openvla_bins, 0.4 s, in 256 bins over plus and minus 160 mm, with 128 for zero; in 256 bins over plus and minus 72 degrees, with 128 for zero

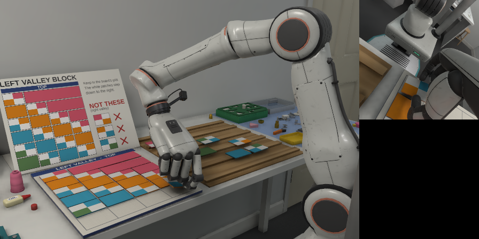R -4 173 958, -8 93 36, 61 33 -72, 26, tips 24 33 155, 24 98 158, 9 63 91, -14 60 82, -31 58 74. Base. Camera 479, 2 -95 -30

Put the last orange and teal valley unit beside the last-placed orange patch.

130 130 129 127 129 128 20 128 128 128 128 128 128 128 128 128 128 128 128 128 128 128 128 128 128
